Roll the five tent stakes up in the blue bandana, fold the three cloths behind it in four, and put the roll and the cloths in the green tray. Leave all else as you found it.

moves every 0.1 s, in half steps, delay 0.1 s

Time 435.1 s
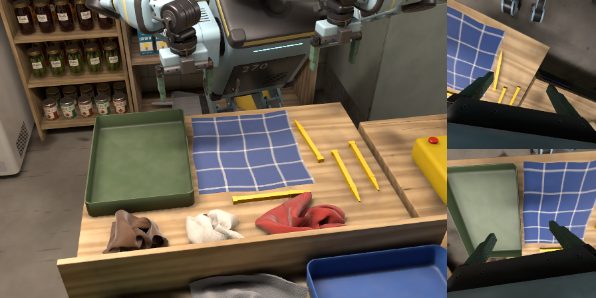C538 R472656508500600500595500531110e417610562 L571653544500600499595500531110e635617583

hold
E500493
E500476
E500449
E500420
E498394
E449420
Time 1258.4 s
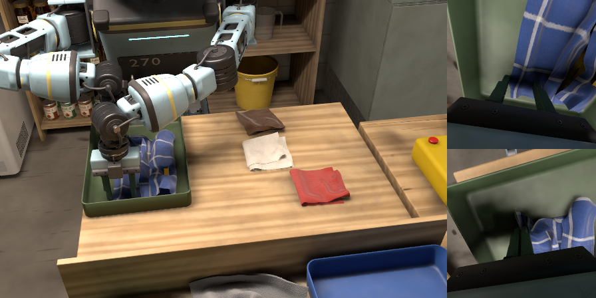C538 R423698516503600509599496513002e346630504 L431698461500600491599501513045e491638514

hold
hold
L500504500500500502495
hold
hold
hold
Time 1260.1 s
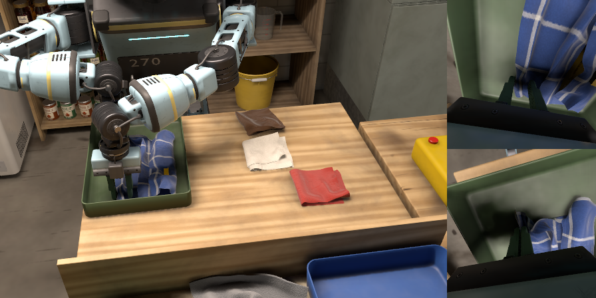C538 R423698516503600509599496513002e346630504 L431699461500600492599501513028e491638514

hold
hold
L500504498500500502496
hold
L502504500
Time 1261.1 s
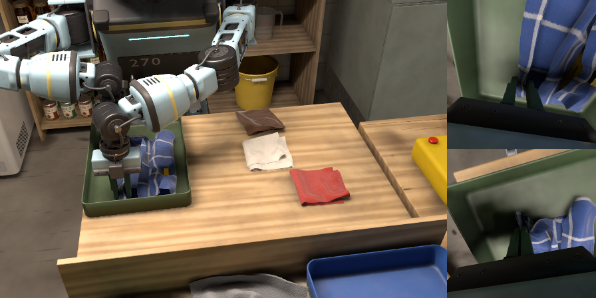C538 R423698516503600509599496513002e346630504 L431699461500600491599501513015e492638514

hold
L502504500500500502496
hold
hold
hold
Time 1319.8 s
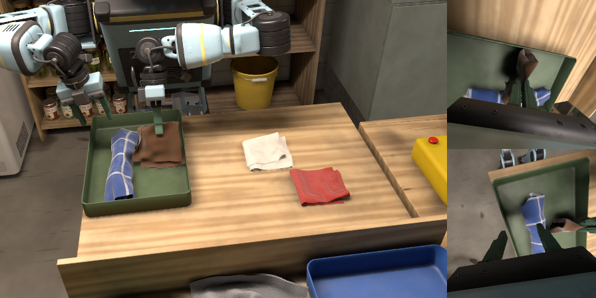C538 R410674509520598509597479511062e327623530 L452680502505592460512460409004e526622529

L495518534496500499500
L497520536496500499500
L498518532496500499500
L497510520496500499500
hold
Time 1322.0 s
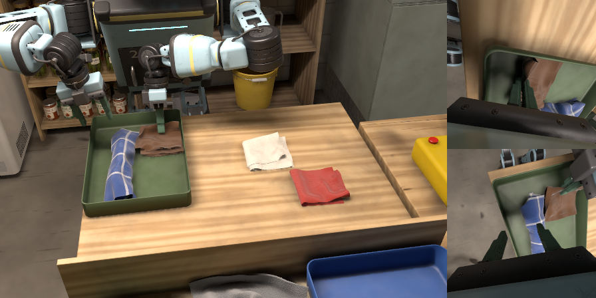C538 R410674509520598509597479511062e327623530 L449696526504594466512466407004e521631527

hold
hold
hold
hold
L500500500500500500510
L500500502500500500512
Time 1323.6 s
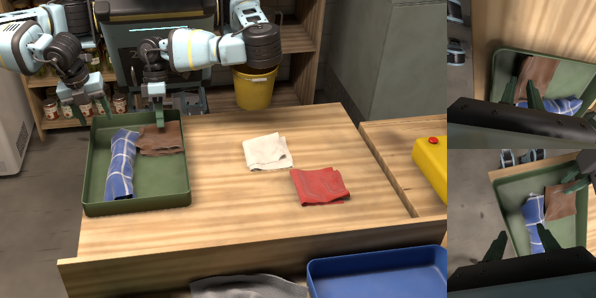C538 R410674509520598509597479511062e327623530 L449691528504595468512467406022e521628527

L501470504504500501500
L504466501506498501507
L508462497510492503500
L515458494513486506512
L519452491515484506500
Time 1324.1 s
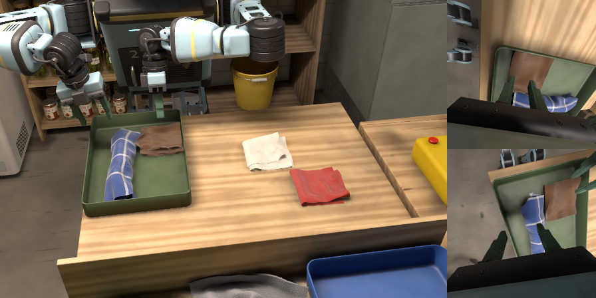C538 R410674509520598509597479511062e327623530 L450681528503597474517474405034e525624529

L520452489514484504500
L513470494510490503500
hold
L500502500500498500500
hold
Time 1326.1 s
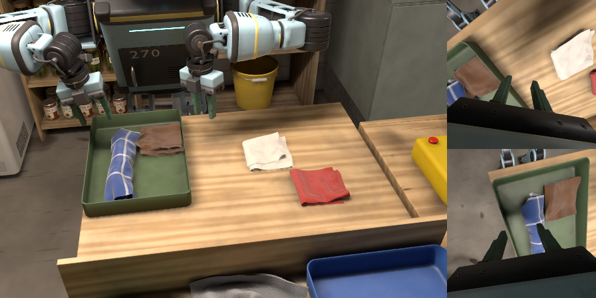C538 R410675509520598510597479511062e327624530 L485675514505600493585492447040e556626543

L545522480502468502500e528514520
L545524480502468502500e526514520
L545524480502470502500e524512519
L543524480502470502500
L545524480502468500500
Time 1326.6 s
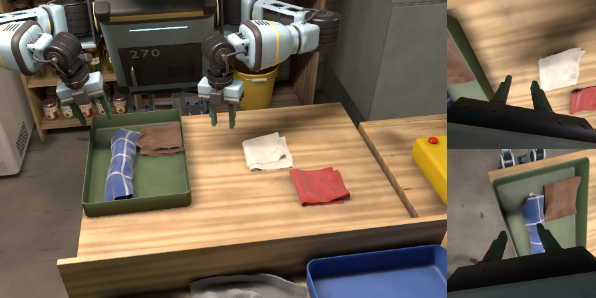C538 R410674509520598509597479511062e327623530 L497680508504600496596495474040e563629548

L545524480502468500500
L545524480502470502500
L543524480502470502500
L543524480502468502500
L541522481502470502500
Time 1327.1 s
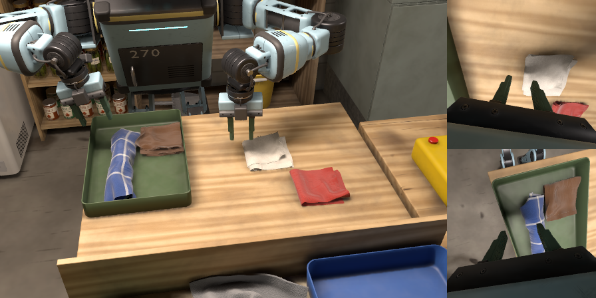C538 R410674509520598509597479511062e327623530 L509687503503600500600497504040e567634552

L526514489500482502500
L508504497
hold
hold
hold
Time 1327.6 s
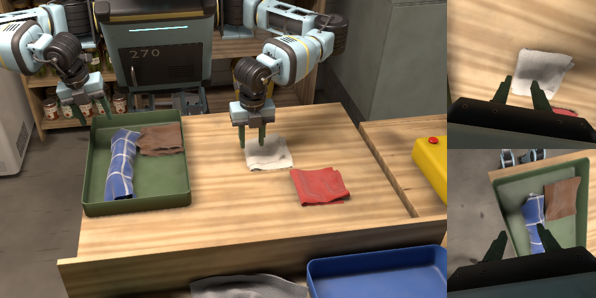C538 R410674509520598509597479511062e327623530 L514689501502600500599498515040e569635554

hold
L498516500
L496532501500502500500
L496536501
L498532502500502500500
L500526502e498504498
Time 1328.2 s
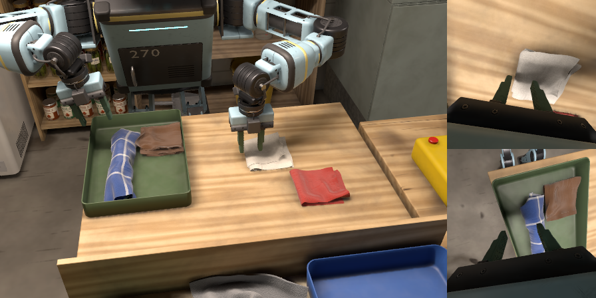C538 R410674509520598509597479511062e327623530 L513695501502600500599498514040e568638553

L500520502
L498514500
L500512500
hold
L500504500
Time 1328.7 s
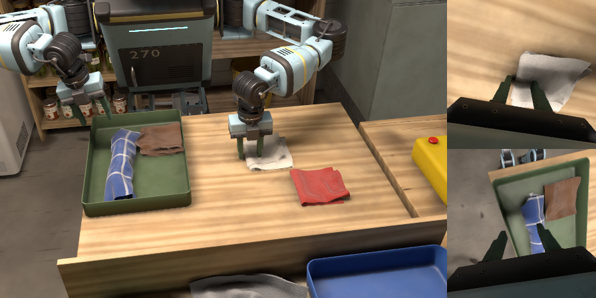C538 R410674509520598509597479511062e327623530 L513700501502600500599498513040e568639553

hold
hold
L500504500500500500496
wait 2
L500504500
L500504500500500500495
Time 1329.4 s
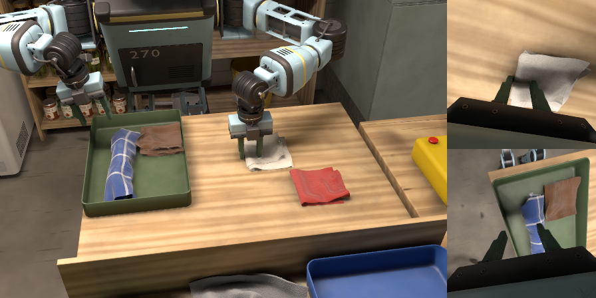C538 R410674509520598509597479511062e327623530 L513700501502600500599498513036e568638553

hold
hold
L500504500502502502496
hold
hold
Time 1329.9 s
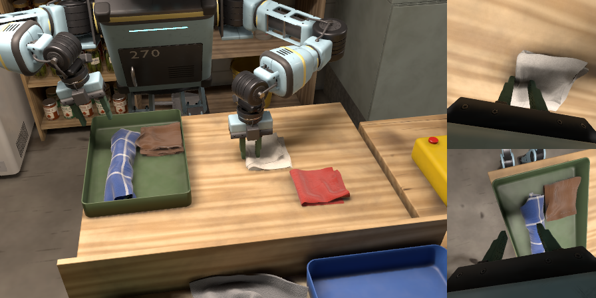C538 R410674509520598509597479511062e327623530 L513700501502600500599498513028e568639553

hold
L500504500500500500495
hold
hold
hold
L500504500500500502495
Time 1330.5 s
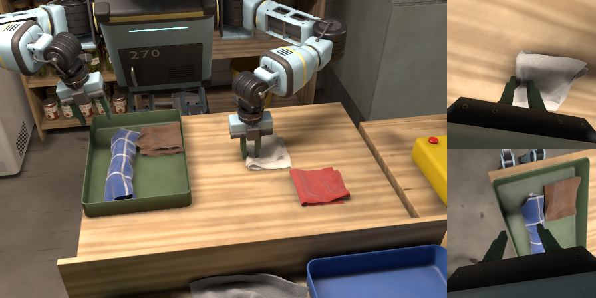C538 R410674509520598509597479511062e327623530 L513700501502600500599498513024e568638553

hold
hold
hold
L502504500500500500495
hold
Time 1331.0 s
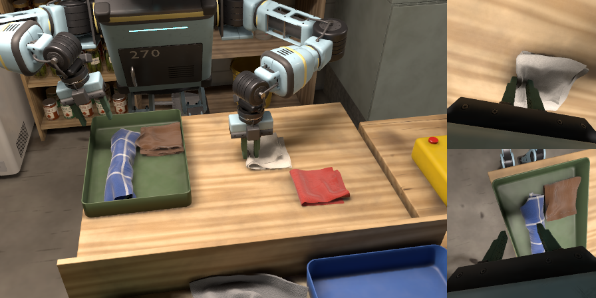C538 R410674509520598509597479511062e327623530 L513700501502600500599498513017e568639553

hold
hold
L502504500502500500494
hold
hold
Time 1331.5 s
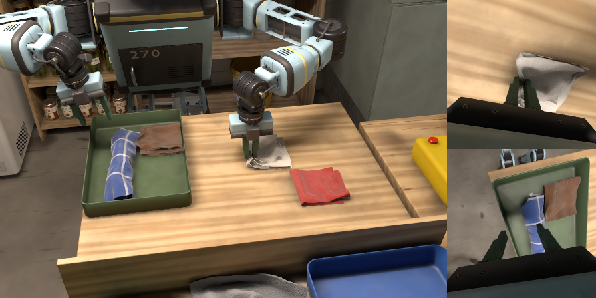C538 R410674509520598509597479511062e327623530 L513699501501600500599499513012e568639553

hold
L504504501500500500496
hold
hold
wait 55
L500488500501500496500
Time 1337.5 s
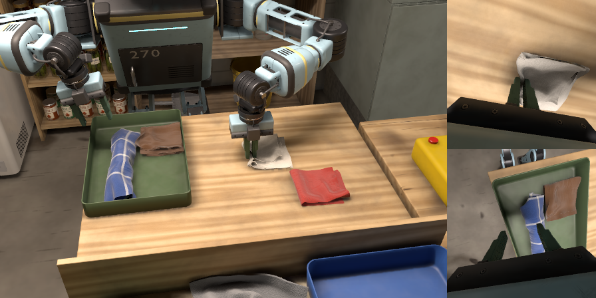C538 R410674509520598509597479511062e327623530 L513699501501600500599499513007e568639554

L498470500501500492500
L492458497501500492495
L490454497501500494500
L489448492501504494500
L487444490501508492500
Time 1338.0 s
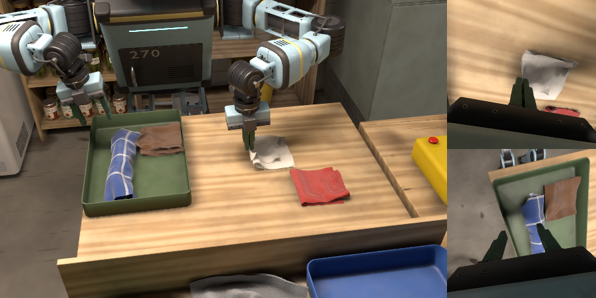C538 R410674509520598509597479511062e327623530 L512689500508600501599492512002e565634550

L485442490501508492500e480466483
L483442490501508494500e478466483
L484442488501510494500e476468483
L482446487501512494500e476468483
L478452483501518496500
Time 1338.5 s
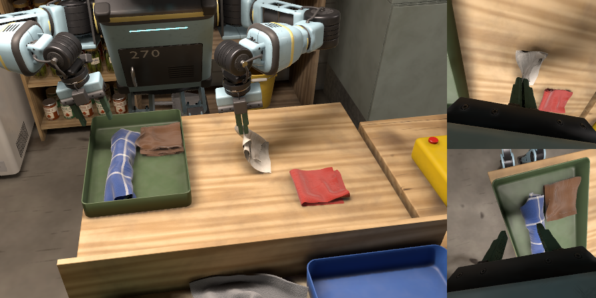C538 R410674509520598509597479511062e327623530 L508674497513599500599487504002e560627546

L474464482500526498500
L472470480498530498500
L473472478498532498500
L471472478498532498500
L469472478498532498500
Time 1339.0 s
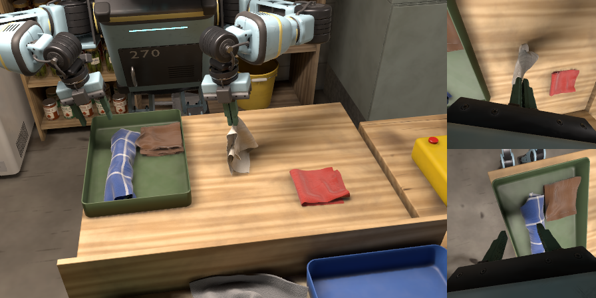C538 R410674509520598509597479511062e327623530 L500664492515599496596484476002e551620541

L469474478500532498500
L471474478500532500500
L471476478498530500500
L467478477498530498500
L461486475498534498500
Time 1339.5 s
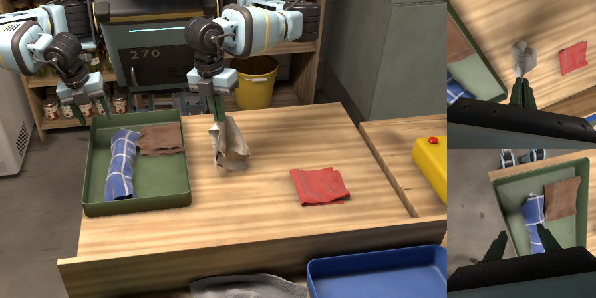C538 R410674509520598509597479511062e327623530 L492658486515598491586483452002e545618537

L457492472498534500500e460490482
L454498470498534500500e460492484
L452500469498534500500
L450502469498536500500
L450500469498536500500
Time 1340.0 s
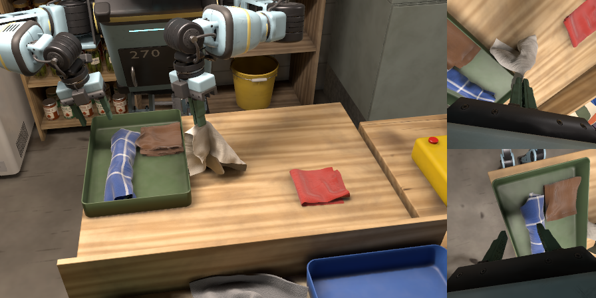C538 R410674509520598509597479511062e327623530 L478656477512598485563481425002e532616532

L451500471498534498500
L451500471498534500500
L451502471498536500500
L455506472498534500500
L463512475496528499500
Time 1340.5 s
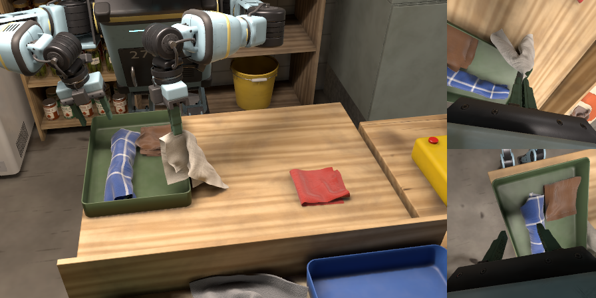C538 R410674509520598509597479511062e327623530 L465657469507598481535480409002e519618529

L468518480494522499500
L474524482494518499500e480504495
L476526485496518499500e482508496
L478526485496518499500
L480526487494518499500
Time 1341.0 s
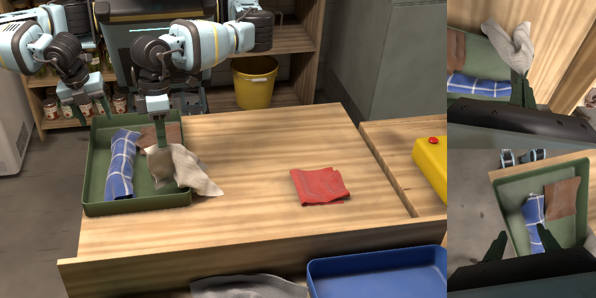C538 R410675509520598509597479511062e327623530 L458663464504597476517476405002e514621527

L487514490
hold
hold
hold
hold
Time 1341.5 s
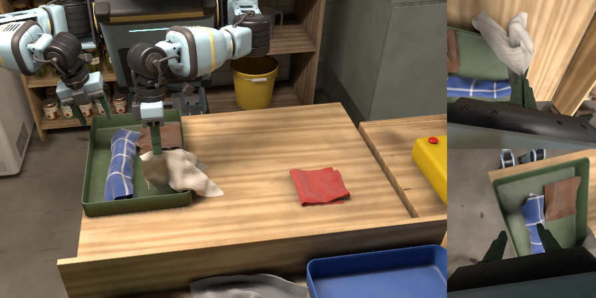C538 R410674509520598509597479511062e327623530 L456665463503596474513474404002e513622527

hold
hold
hold
hold
L494522503504502501500
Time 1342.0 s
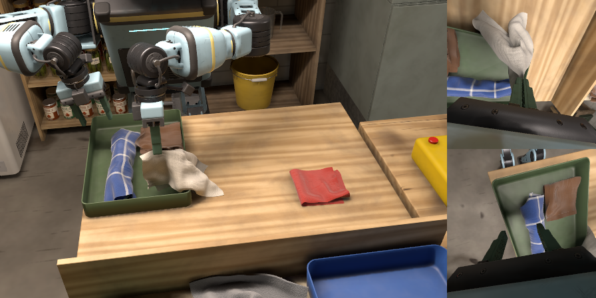C538 R410674509520598509597479511062e327623530 L456665463504596474513474404002e513622527

L487544504506502501500
L487554506508500501500
L489552507508500501500
L493548505508500501500
L497546506508500501500
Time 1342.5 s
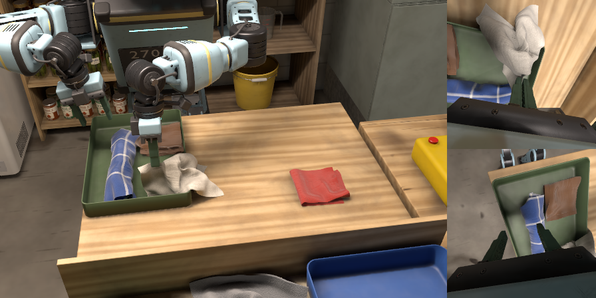C538 R410674509520598509597479511062e327623530 L454678465503598481513480403002e510629526

L501542508508500501500e496518497
L503536506508500501510e500514500
L501524504506500501508
L502514502502500500513
L500498500
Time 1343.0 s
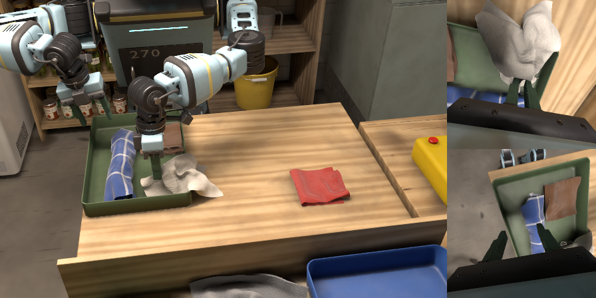C538 R410674509520598509597479511062e327623530 L454686466502599486513486402010e510633526

L502488500500500500514
L502470500
L504458501500500500505
L508452501
L514452502
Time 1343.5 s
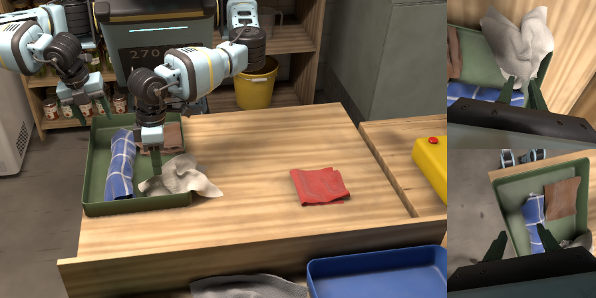C538 R410674509520598509597479511062e327623530 L455679466502599486513486402029e510631526

L528460504502500500500
L539470507506500501503
L547474508506500501500e539480507
L551478509506500501500e541484508
L555482511506500501500e545494508
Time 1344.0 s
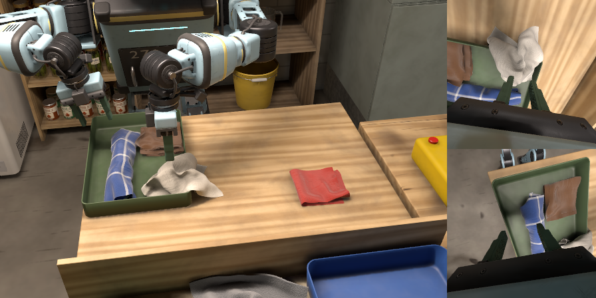C538 R410674509520598509597479511062e327623530 L466669468501599490513490401032e519625527

L559486512508500501500e547496510
L567496513
L575504516506500501500
L580510519508500501500
L580514519508500501500
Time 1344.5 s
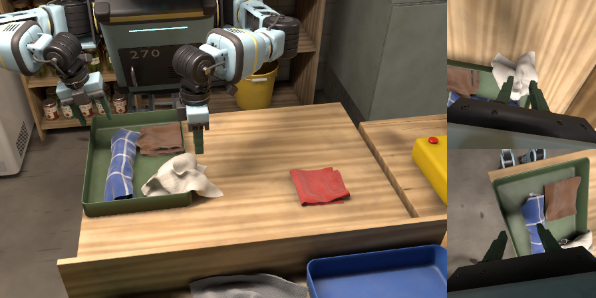C538 R410674509520598509597479511062e327623530 L484668472500600496513496401032e535626531

L580516519506500499500
L576516518506500499500e557504528
L549508513504500501500
hold
hold
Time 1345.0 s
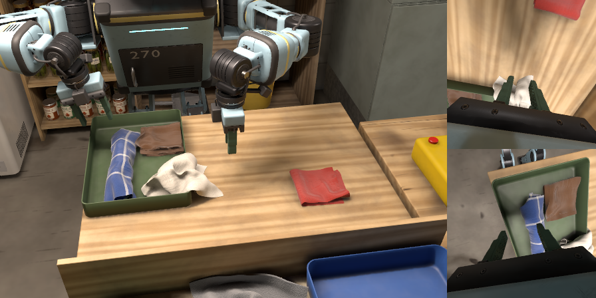C538 R410674509520598509597479511062e327624530 L499671476500600500513500401032e546627536

hold
hold
hold
R523498493498502502496 L516500498500486502500
R546496486497504504491 L533500494501470504500
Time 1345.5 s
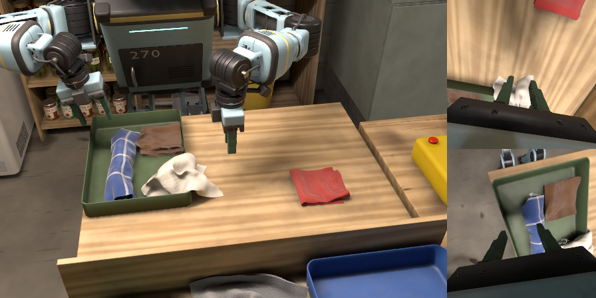C538 R412674509519598509597480511059e329623528 L500671476499600500517500401032e547627537

R558494486497504504500 L543502494503464506500
R558494486497504504496 L541502493501466506500
R554492485497504504500e552480471 L539500493501466506500
R554492485495504503496 L537498493501466506500
R555494483495504503500 L539500493501466506500
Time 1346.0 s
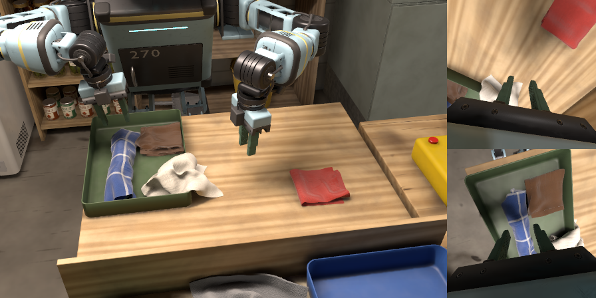C538 R426672505516598506598483508045e341620521 L510671474494600500545503411032e552629539

R556496485497504504495 L539502495501466504500
R556494485498506502500 L539500493501466504500
R554494485496506501496 L539500493503466506500
R555494483496504503500e558486486 L537500493503466506500
R559496484497504504500e566484487 L535500495501466504500
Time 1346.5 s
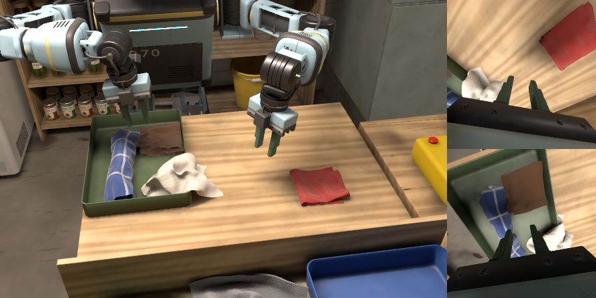C538 R442671500513599502599487504036e360616514 L522671472487599499573509432032e557630543

R563502484497506504500 L527500496501464504500
R567506485497506504500 L521500495503464504500
R569510483499506506500 L515504496506466503500
R571512481499506506497 L514504498508466503500e502494502
R573512484499508504500 L512504498508464503500
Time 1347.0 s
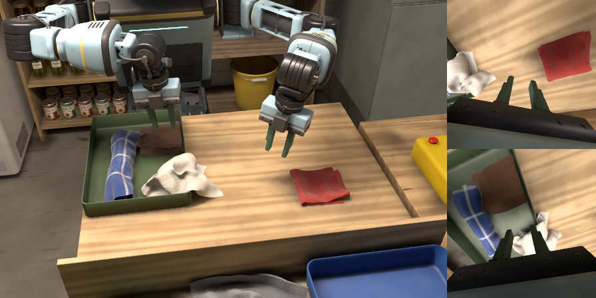C538 R461673495508600501600492498033e381616511 L528672471484599499591514460032e559630545

R571512483497508504500 L515502496506464503500
R565512485497506504500 L512504498506466503500
R558516486499506504500 L512502498506464503500
R544522488e555508509 L513502496506464503500
R527528492e536512505 L513504496506464503500
